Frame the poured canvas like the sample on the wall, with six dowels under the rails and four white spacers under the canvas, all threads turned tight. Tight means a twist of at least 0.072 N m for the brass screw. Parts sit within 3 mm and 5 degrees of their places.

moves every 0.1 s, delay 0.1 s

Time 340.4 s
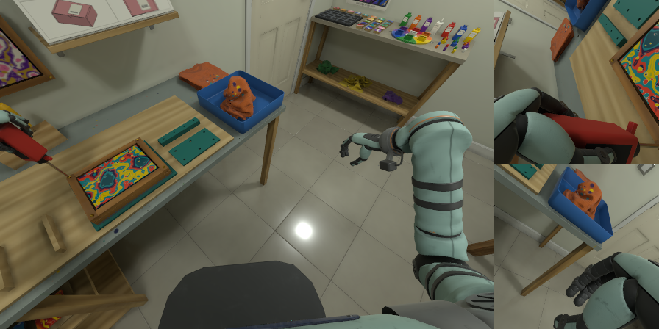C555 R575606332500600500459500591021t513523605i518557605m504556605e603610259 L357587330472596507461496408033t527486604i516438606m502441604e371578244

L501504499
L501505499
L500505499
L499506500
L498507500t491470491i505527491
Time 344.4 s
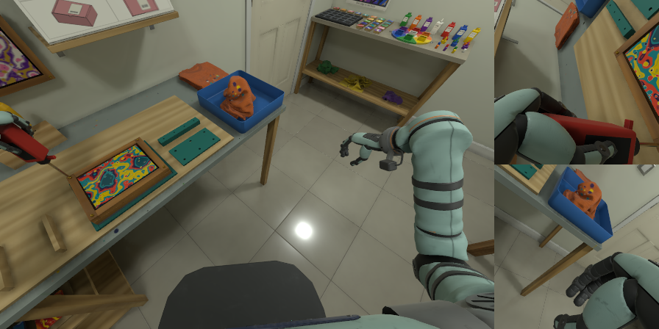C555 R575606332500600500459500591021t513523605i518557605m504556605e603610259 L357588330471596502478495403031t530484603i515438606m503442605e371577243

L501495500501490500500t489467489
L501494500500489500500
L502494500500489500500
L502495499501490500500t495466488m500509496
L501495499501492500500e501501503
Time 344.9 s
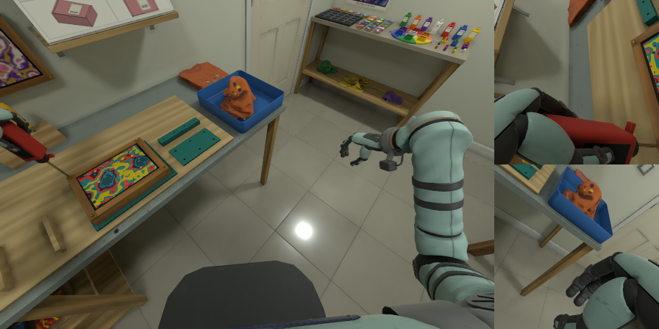C555 R575606332500600500459500591021t513523605i518557605m504556605e603610259 L356587330471596497496496400032t526485604i515438606m503441605e370575243

L500493499500494501500
L501492499500497501500t497466488
L501493499500499500500
hold
Lt497466488i501527491
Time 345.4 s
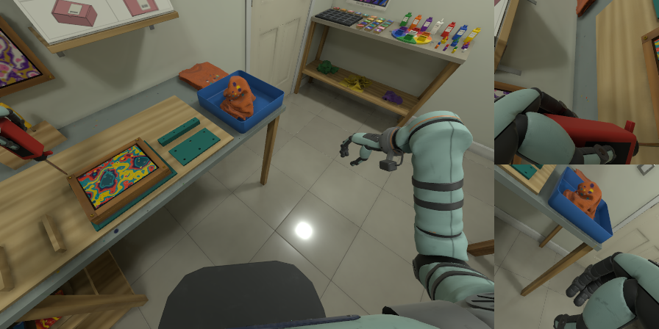C555 R575606332500600500459500591021t513523605i518557605m504556605e603610259 L356585330471596495502496400032t528484604i515438606m503442604e370574244

hold
L501497498t497469490i502525492m501507498
L498494494500505500500t495475493i503521494m501504499
L495491489500511500500t493480495i503519495m501503499
L492491485501515500500t492482497i502518496m500502500
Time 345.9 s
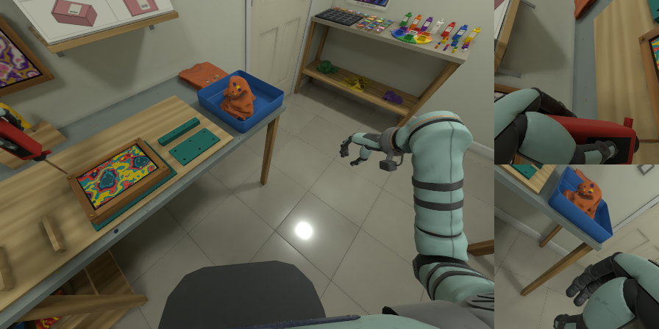C555 R575606332500600500459500591021t513523605i518557605m504556605e603610259 L355583328471596498494496400030t532483603i514438606m503442604e370574242

L491493484501517499500t491484497i502516496
L491494484500517499500t491485498i502515497m500502500
L491494484500517500500t492485498m500502499
L491494485500517500500t493485498i501514497m500502499
L490494484500517499500t494485498m500502499
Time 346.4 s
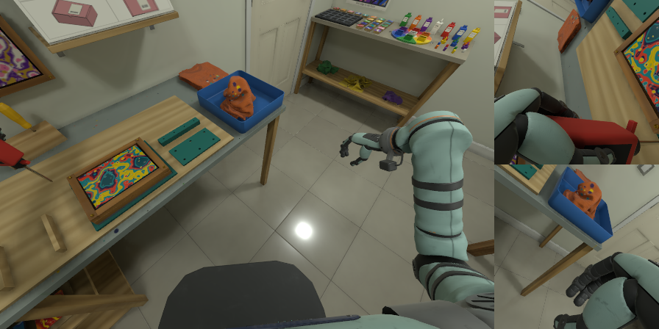C555 R575606332500600500459500591021t513523605i518557605m504556605e603610259 L349581320473596508462497408035t525487605i516438606m503440605e369575237

L490493484500517499500i500513497e499498500
L491493484500517500500
L491494485500517500500t497485497
L491493485500517500500
L492493486500515500500
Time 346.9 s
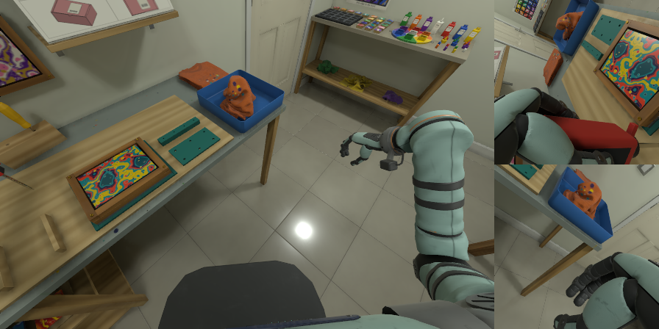C555 R575606332500600500459500591021t513523605i518557605m504556605e603610259 L344579312478596517434498425035t523487605i516438606m503440605e368572236

L494494488500512500500
L497496493499507500500
L500497497
hold
hold
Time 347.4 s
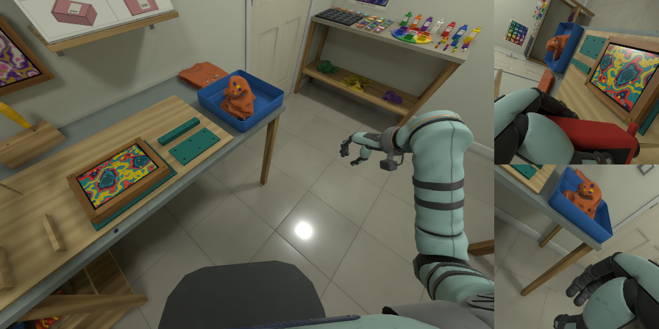C555 R575606332500600500459500591021t513523605i518557605m504556605e603610259 L341578310481596519425498433035t523487605i516438606m503440605e367569236

hold
hold
L502497498t497485498i501512498m499502499
hold
L502497499
L502497499
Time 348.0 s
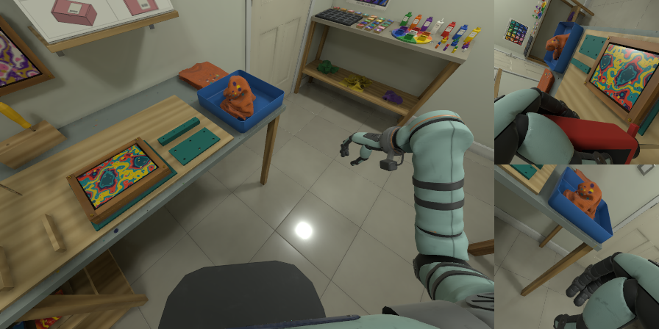C555 R575606332500600500459500591021t513523605i518557605m504556605e603610259 L342578309481596519426498433036t522487605i517438606m502439605e367569236

hold
hold
B505504500
B514512500
B523521500
B532529500
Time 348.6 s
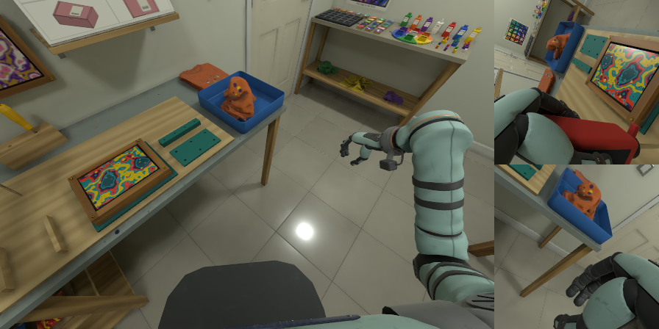C554 R575606333499600500459499591021t513523605i518557605m504556605e601610261 L341577310480596519426498433036t521487605i517438606m502439605e365569238

B539535500
B544539500
B546541500
B546541500
B544540500
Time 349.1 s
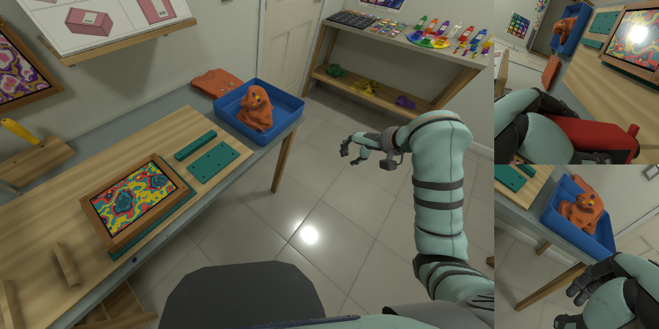C555 R576606332500600499459500591021t513523605i518557605m504556605e601610261 L342579310481596518426498433036t521487605i517438606m502439605e365569238

B541537501
B535531501
B527524500
B518516500
B508507500
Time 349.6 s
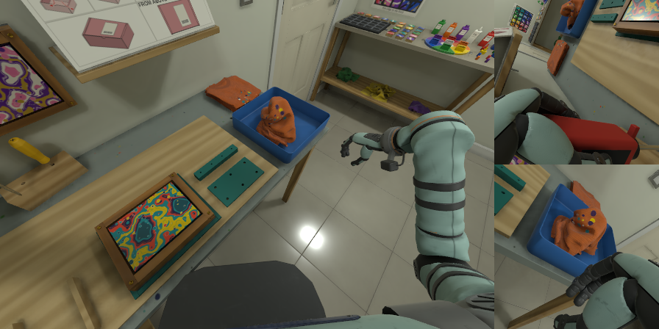C555 R576606331500600499459501591021t513523605i518557605m504556605e604609258 L343579309481596518426498433036t521487605i517438606m502439605e368569234

hold
hold
hold
hold
hold
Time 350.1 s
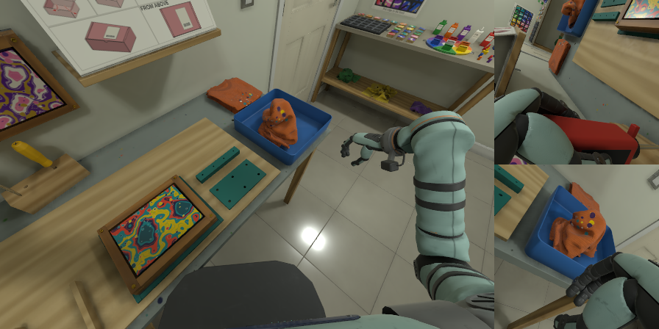C555 R575606332500600500459500591021t513523605i518557605m504556605e602610260 L342578310480596519426498433036t521487605i517438606m502439605e367569237

hold
hold
hold
hold
L495497505501500501500
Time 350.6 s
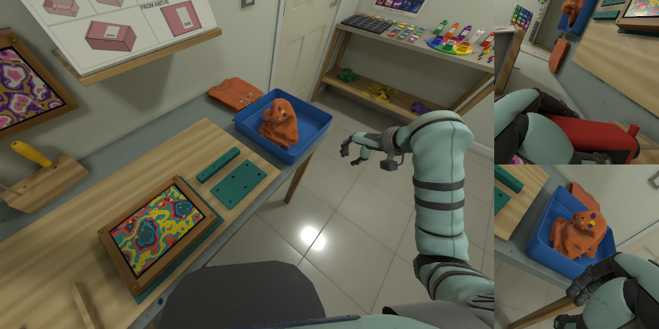C555 R575606332500600500459500591021t513523605i518557605m504556605e603610259 L342578309481596519426498433036t521487605i517438606m502439605e367569236

L487498511
L482498516502500501500
L480498518503500502500
L487501513
L494504505
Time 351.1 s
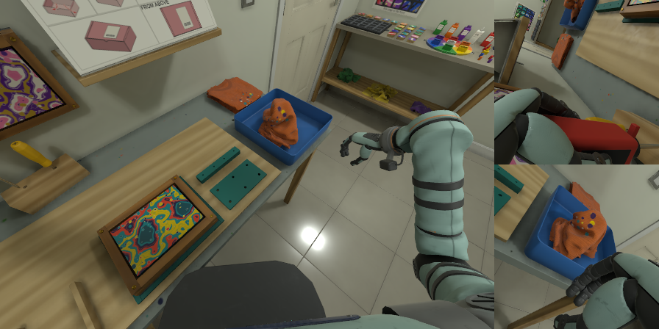C555 R575606332500600500459500591021t513523605i518557605m504556605e603610259 L333579317479595521426499433036t521487605i517438606m502439605e369565247

L499506501501500501500
L501507499
L501505499
L501502499
L502502499
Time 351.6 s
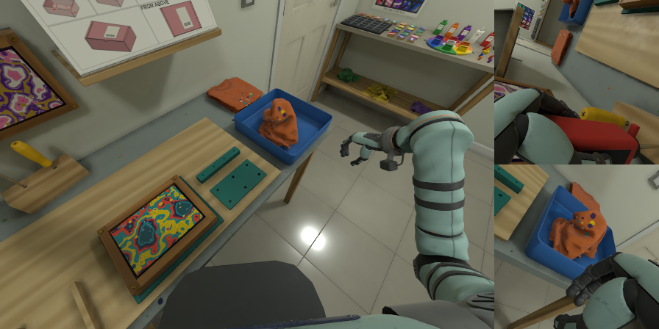C555 R575606332500600500459500591021t513523605i518557605m504556605e603610259 L332584318479595522426499433036t521487605i517438606m502439605e369567248

L502503499
L502506499
L502511498
L501516498
L501519499
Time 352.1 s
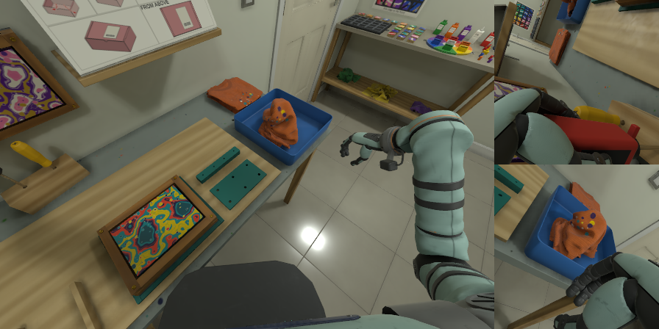C555 R575606332500600500459500591021t513523605i518557605m504556605e603610259 L332589318479595522426499433036t521487605i517438606m502439605e370571247

L502519499
L502516499
L502510499
L502505498
L502502498
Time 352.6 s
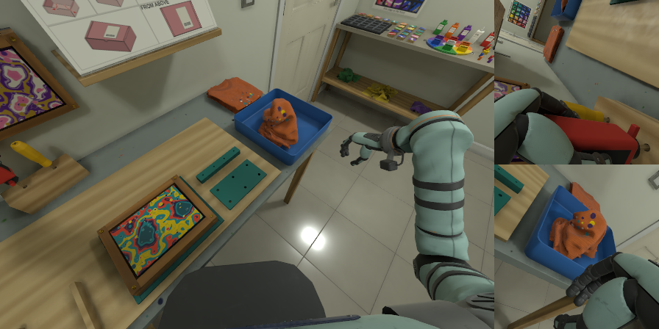C555 R575606332500600500459500591021t513523605i518557605m504556605e603610259 L332599318479595522426499433036t521487605i517438606m502439605e372576246

L501500499
L501499499
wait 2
Lt499493499i500506499m500501500
L501498499t501500500i500501500m500501500
Lt500501500i500499500m500499500
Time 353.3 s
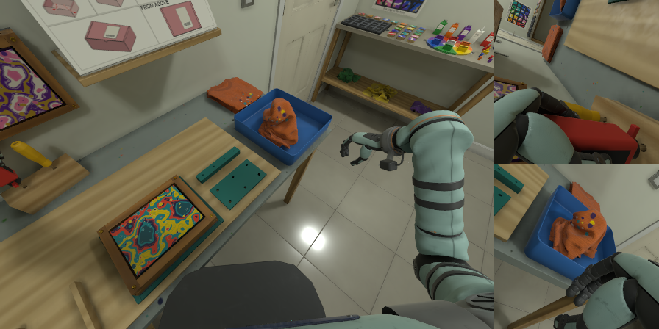C555 R575606332500600500459500591021t513523605i518557605m504556605e603610259 L332600318479595522426499433038t522489605i517437607m502439605e372576246

Lt500501500i500498500m500498500
Lt500501500i500498500m500497500
Lt500502500i500497500m500497500
Lt497507500i500490499m500491500
Lt494512500i500486499m501487500
Lt493512500i501487499m501486500
Lt495506499
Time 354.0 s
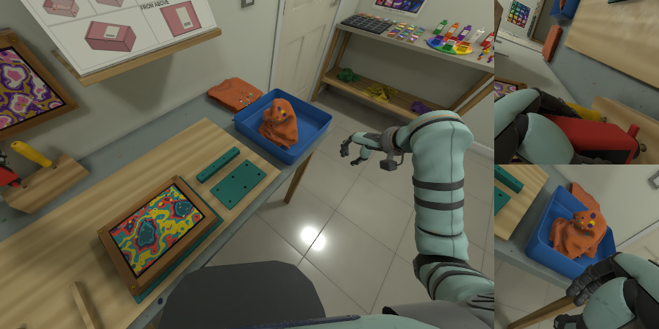C555 R575606332500600500459500591021t513523605i518557605m504556605e603610259 L332600318479595522426499433064t517500605i517422606m503425605e372576246

Lt497501500
Lt498499500
L501494499i500501500
L501488499
L502482499
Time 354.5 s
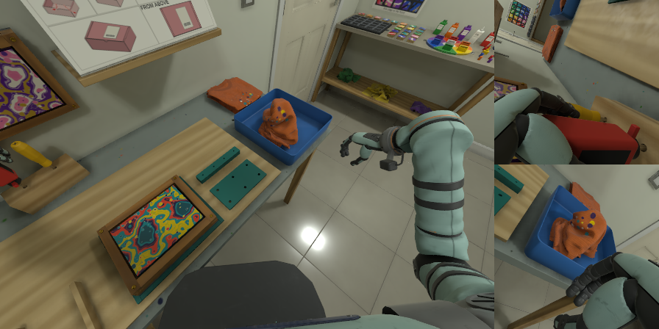C555 R575606332500600500459500591021t513523605i518557605m504556605e603610259 L332598318479595522426499433068t513501605i518420606m503420605e371575246

L502479498
L503476497
L505472495
L510472490e496494491
L517477484e497502482
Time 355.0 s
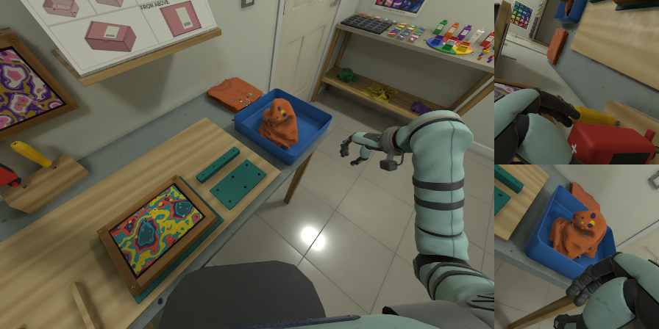C555 R575606332500600500459500591021t513523605i518557605m504556605e603610259 L333587317478595522426499433068t513501605i518421606m503420605e369571243

L524483477
L531490470
L536495465
L537497464
L536497467
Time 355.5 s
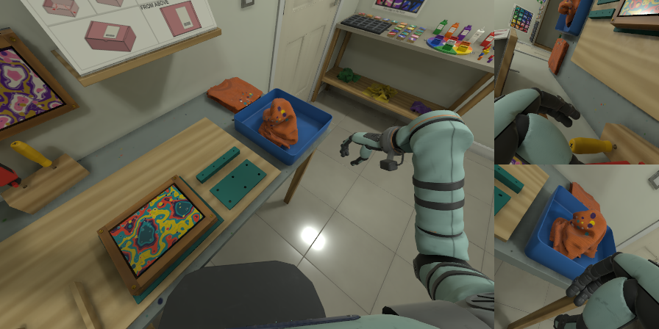C555 R575606332500600500459500591021t513523605i518557605m504556605e603610259 L349581302477595523426498433068t513501605i518421606m503420605e369577223

L533497470e507511470
L527498475
L519498482
L511498489
hold
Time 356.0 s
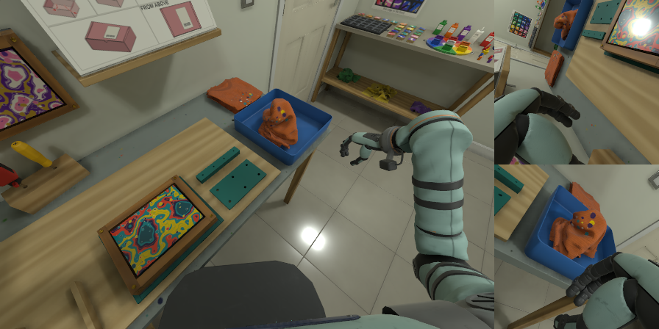C555 R575606332500600500459500591021t513523605i518557605m504556605e603610260 L362580290478595522426498433068t513501605i518421606m503420605e372580211

hold
hold
hold
hold
L500499499
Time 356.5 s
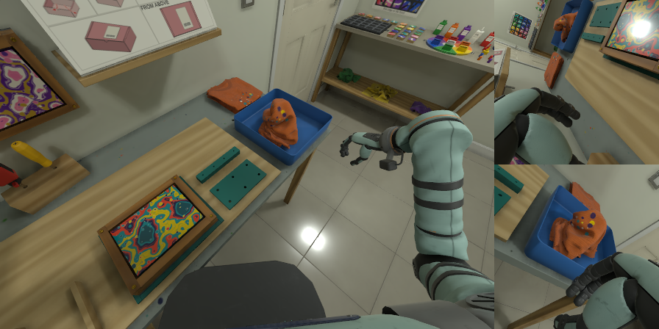C555 R575606332500600500459500591021t513523605i518557605m504556605e603610260 L363580289479595522425499433068t513501605i518421606m503420605e372580211

hold
hold
hold
hold
hold
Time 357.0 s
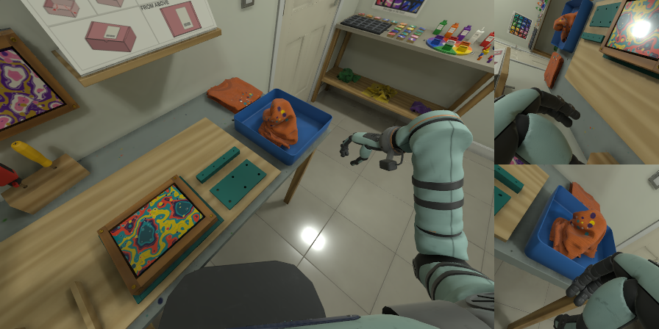C555 R575606332500600500459500591021t513523605i518557605m504556605e603610259 L363581289479595522426499433068t513501605i518421606m503420605e372580211

done
